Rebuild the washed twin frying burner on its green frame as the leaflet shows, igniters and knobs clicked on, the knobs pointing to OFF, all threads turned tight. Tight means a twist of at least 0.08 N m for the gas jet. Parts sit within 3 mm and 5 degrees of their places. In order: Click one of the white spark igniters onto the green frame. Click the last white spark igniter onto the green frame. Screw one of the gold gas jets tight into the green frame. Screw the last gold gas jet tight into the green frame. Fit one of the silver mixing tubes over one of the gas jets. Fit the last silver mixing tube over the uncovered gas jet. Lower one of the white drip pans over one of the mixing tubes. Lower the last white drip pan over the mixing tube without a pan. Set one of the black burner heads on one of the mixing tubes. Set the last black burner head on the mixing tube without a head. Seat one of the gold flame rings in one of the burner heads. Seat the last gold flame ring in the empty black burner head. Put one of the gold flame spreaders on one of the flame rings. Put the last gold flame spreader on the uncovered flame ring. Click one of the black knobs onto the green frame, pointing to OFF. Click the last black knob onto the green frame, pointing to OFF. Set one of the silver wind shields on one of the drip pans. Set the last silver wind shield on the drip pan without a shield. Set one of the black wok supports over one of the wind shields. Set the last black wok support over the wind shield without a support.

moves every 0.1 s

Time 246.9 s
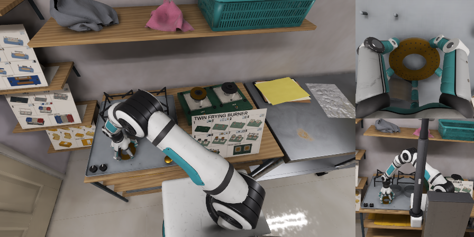C554 R421715348500600500428500569105t500438646i557481646m534547646r464550646l444482646e478576310

R503473502
R506466504
R513462512
R523462521
R530468530
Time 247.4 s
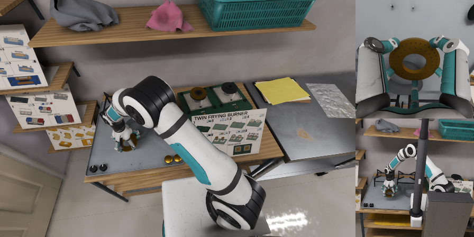C554 R429697356499600500428499569105t500438646i557481646m534547646r465550646l444482646e486564310

R535475534499501499500i475510496r515476496
R536481536500501499500
R537483536
R538484535
R538484536500501500500
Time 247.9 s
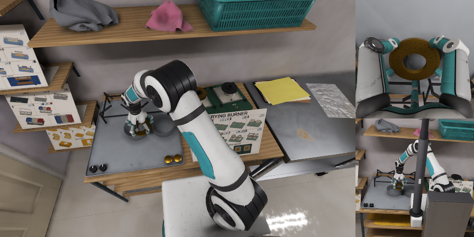C554 R449688376500600500428500570105t500438646i557481646m534547646r464550646l444482646e498558317

R538484536
R537484536
R537485536
R538486537
R539488537
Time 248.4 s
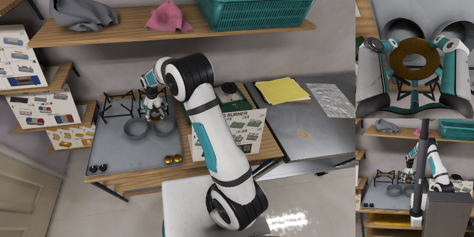C554 R469680397500600499429500570105t500438646i557481646m534547646r464550646l444482646e509558324

R538490537501501500500
R538492537
R539493537
R539493538500501499500i475511496r514476496
R539493537
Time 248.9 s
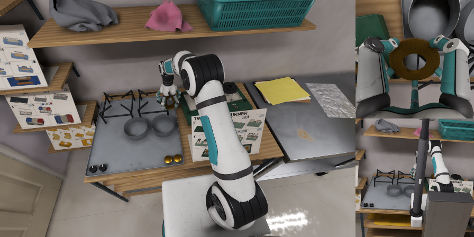C554 R490677418500600499430501571105t500438646i557481646m534547646r464550646l444481646e519563333

R539494537
R539494537501501500500
R539494537
R538494537
R538496536
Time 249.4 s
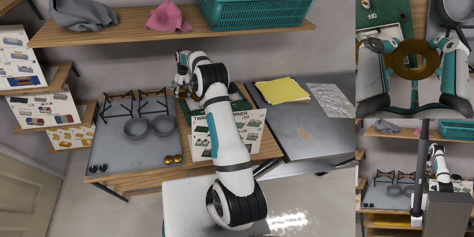C554 R511675440500600499430501572105t500438646i557481646m534548646r464550646l444481646e528576344

R536498534m486476495l526510496
R530500528
R522501521501501500500
R512500510
hold
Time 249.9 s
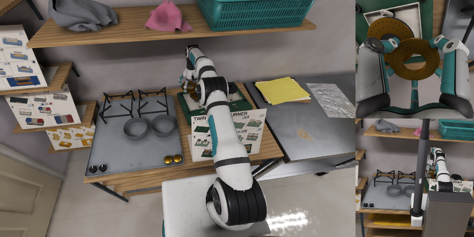C554 R523676451500600500431500572105t500438646i557481646m534547646r464550646l444481646e534595351

R501497499
hold
hold
hold
B500494500
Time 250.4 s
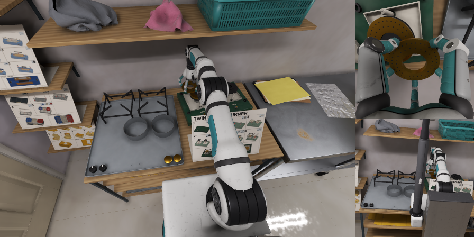C554 R523676451500600500431500572105t500438646i557481646m534547646r464550646l444481646e534595351

B500483500
B500471500
B500461500
B500452500
B500445499
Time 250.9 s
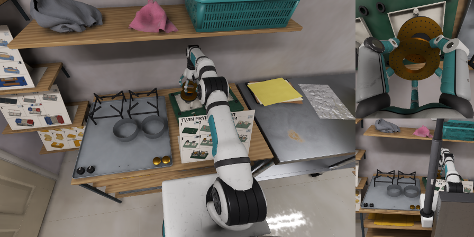C554 R524676451500600500431500573105t500438646i557481646m534547646r464550646l444481646e532595351

B500440499
Rm487476495r515477496 B500437500
B500436500
B500438499
B500442499
